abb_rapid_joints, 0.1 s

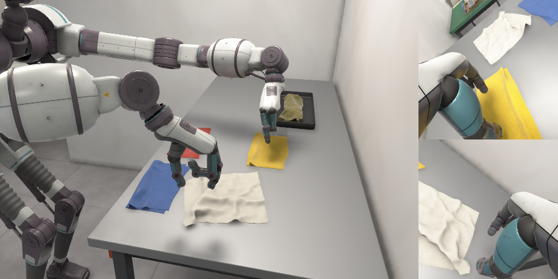R joints 122 59 -92 96 71 -58 35, 843 -331 992, 0 1 -100, 99 12 0, 31, tips 21 23 153, 22 94 154, 8 54 93. L joints 109 18 -67 38 102 -78 -72, 974 111 932, 7 1 -100, -8 100 0, 45, tips 22 -13 153, 22 -103 155, 9 -54 93. Torso joints 405. Base. Camera 1038 -982 1435, -22 87 -44, 97 24 0
T_ROB_R: MoveAbsJ [121.5,59.0,-91.5,95.7,70.9,-58.3,35.4], vmax, fine, tool0;
T_ROB_R: g_MoveTo 31.1;
T_ROB_R: Set_thumb [21.0,22.8,153.2];
T_ROB_R: Set_index [21.7,94.4,154.4];
T_ROB_R: Set_middle [8.2,54.2,93.1];
T_ROB_L: MoveAbsJ [109.5,17.7,-66.9,37.7,101.7,-77.6,-72.2], vmax, fine, tool0;
T_ROB_L: g_MoveTo 44.8;
T_ROB_L: Set_thumb [21.6,-13.4,153.2];
T_ROB_L: Set_index [21.5,-102.8,154.7];
T_ROB_L: Set_middle [8.7,-54.5,92.6];
Set_torso [405.2];
Set_base [0.0,0.0,0.0];

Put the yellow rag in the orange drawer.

T_ROB_R: MoveAbsJ [121.5,59.0,-91.5,95.8,70.9,-58.3,35.5], vmax, fine, tool0;
T_ROB_R: g_MoveTo 31.5;
T_ROB_R: Set_thumb [21.1,22.4,153.2];
T_ROB_R: Set_index [21.7,94.4,154.3];
T_ROB_R: Set_middle [8.2,54.2,93.3];
T_ROB_L: MoveAbsJ [110.3,14.4,-66.6,30.3,102.1,-80.7,-79.7], vmax, fine, tool0;
T_ROB_L: g_MoveTo 45.4;
T_ROB_L: Set_thumb [21.7,-13.9,153.1];
T_ROB_L: Set_index [21.5,-103.1,154.7];
T_ROB_L: Set_middle [8.7,-54.6,92.1];
